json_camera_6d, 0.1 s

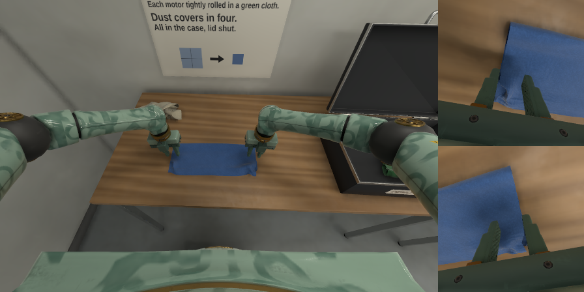R 148 33 695, -8 58 81, 99 10 3, 33. L -197 30 701, 8 59 81, 100 -4 -6, 34. Base. Head 0 54. Camera 626, 0 -58 -81
{"right": {"position": [0.148, 0.033, 0.695], "rotation": [0.067, -0.808, 0.585, 0.995, 0.101, 0.026], "gripper": 0.033}, "left": {"position": [-0.197, 0.030, 0.701], "rotation": [0.002, -0.809, 0.587, 0.997, -0.045, -0.064], "gripper": 0.034}, "base": [0.000, 0.000, 0.000], "head": [0.002, 0.949]}

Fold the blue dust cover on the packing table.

{"right": {"position": [0.148, 0.033, 0.697], "rotation": [0.005, -0.815, 0.580, 0.997, 0.050, 0.062], "gripper": 0.033}, "left": {"position": [-0.197, 0.030, 0.701], "rotation": [0.002, -0.809, 0.587, 0.997, -0.045, -0.064], "gripper": 0.034}, "base": [0.000, 0.000, 0.000], "head": [0.002, 0.948]}
